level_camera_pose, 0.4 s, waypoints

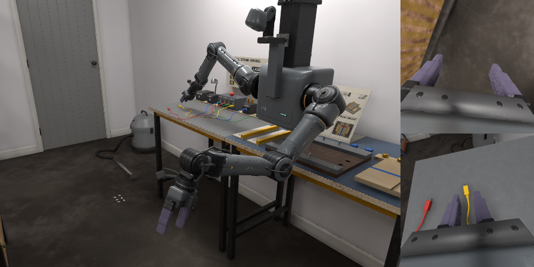R -124 463 2147, -48 62 62, 79 1 61, 28. L -85 545 731, -32 91 -27, 45 40 80, 94. Base. Camera 527, 0 32 95, 100 0 0
R469616787452562562579501561028 L479636433468591473545540580094 B500500500

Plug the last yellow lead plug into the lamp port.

R461627795449562560576500565028
